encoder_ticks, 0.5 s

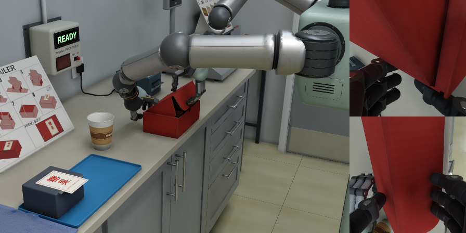R joints 116 15 -118 113 -63 -11 4, 555 -46 1045, 44 1 -90, -90 -2 -44, 56, tips 0 -37 145, 23 36 146, 0 36 146, -23 37 146. L joints 90 17 -121 59 -18 36 66, 705 -8 960, 10 -70 -71, 4 72 -70, 16, tips 0 18 144, 23 -16 146, 0 -16 147, -23 -16 146. Torso joints 802. Base. Camera -88 1413 1598, 39 -84 -37, -90 -43 2
3363,2220,707,3332,1326,1919,2096,56,0,-37,145,23,36,146,0,36,146,-23,37,146,3068,2247,670,2718,1843,2461,2797,16,0,18,144,23,-16,146,0,-16,147,-23,-16,146,802,0,0,2048

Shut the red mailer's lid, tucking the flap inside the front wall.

3354,2213,689,3307,1348,1912,2077,56,0,-38,145,23,36,147,0,36,147,-23,35,147,3068,2246,670,2718,1843,2461,2797,15,0,17,144,23,-16,146,0,-16,147,-23,-16,146,802,0,0,2048
